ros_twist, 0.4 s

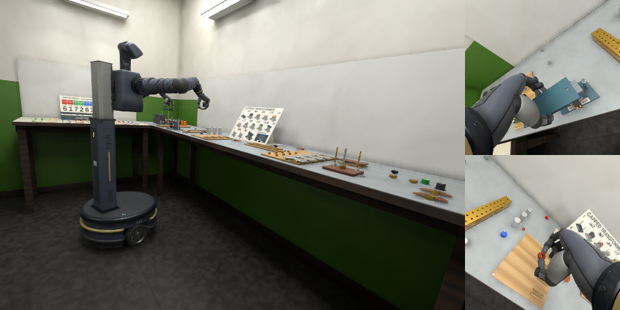R 453 -394 1027, 0 0 -100, 99 -14 0, 5, tips 18 31 106, 18 59 108, 6 44 68, -10 41 61, -22 40 55. L 548 148 1016, -2 -2 -100, -99 13 2, 52, tips 15 -13 124, 24 -80 125, 6 -81 125, -10 -43 56, -22 -41 51. Base. Camera -800 -1587 1025, 80 56 -19, 58 -81 8

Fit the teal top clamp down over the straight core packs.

right_twist: {linear: {x: 0.000, y: 0.000, z: 0.000}, angular: {x: 0.00, y: 0.00, z: 0.00}}
right_gripper: {position: 0.002}
right_thumb: {thumb_x: 0.000, thumb_y: 0.000, thumb_z: 0.000}
right_index: {index_x: 0.000, index_y: 0.000, index_z: 0.000}
right_middle: {middle_x: 0.000, middle_y: 0.000, middle_z: 0.000}
right_ring: {ring_x: 0.000, ring_y: 0.000, ring_z: 0.000}
right_little: {little_x: 0.000, little_y: 0.000, little_z: 0.000}
left_twist: {linear: {x: 0.024, y: -0.065, z: -0.113}, angular: {x: -0.01, y: -0.01, z: -0.08}}
left_gripper: {position: 0.038}
left_thumb: {thumb_x: 0.000, thumb_y: 0.000, thumb_z: 0.000}
left_index: {index_x: 0.000, index_y: 0.000, index_z: 0.000}
left_middle: {middle_x: 0.000, middle_y: 0.000, middle_z: 0.000}
left_ring: {ring_x: 0.000, ring_y: 0.000, ring_z: 0.000}
left_little: {little_x: 0.000, little_y: 0.000, little_z: 0.000}
cmd_vel: {linear: {x: 0.000, y: 0.000}, angular: {z: 0.000}}
